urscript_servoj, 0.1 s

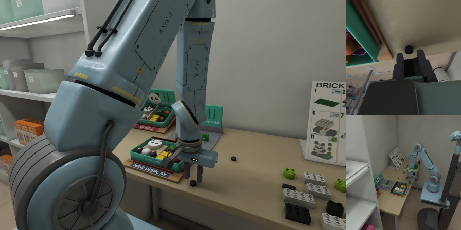R joints 17 32 14 142 -51 11 39, 379 -32 32, 0 0 -100, 0 -100 0, 27. Torso joints 523. Base. Camera -58 -221 367, 84 46 -30, 47 -88 -3
servoj([0.3043, 0.5608, 0.2434, 2.4760, -0.8840, 0.1955, 0.6845])
rq_move(159)
set_torso([0.523])
set_base([0.000, 0.000, 0.0000])

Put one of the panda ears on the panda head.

servoj([0.2511, 0.5953, 0.1781, 2.4721, -0.9028, 0.1510, 0.7142])
